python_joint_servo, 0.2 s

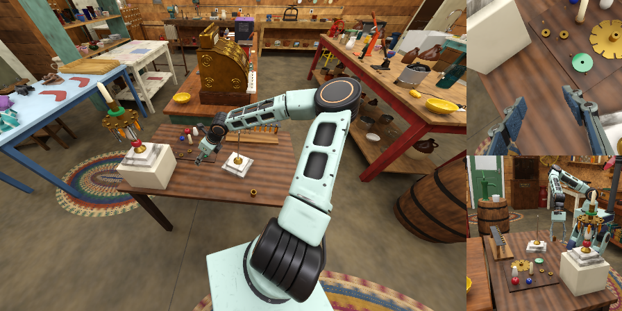R joints 49 61 73 117 -77 37 17, 545 125 929, 30 33 -89, 73 -68 0, 67. Torso joints 387. Base. Camera -4 114 1522, 65 -18 -74, -27 -96 0
arm.servo_j([0.856, 1.068, 1.266, 2.034, -1.352, 0.649, 0.289])
arm.gripper.move(0.067)
torso.move(0.387)
base.move(0.000, 0.000, 0.000)

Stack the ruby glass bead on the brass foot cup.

arm.servo_j([0.804, 1.072, 1.265, 2.005, -1.363, 0.658, 0.323])
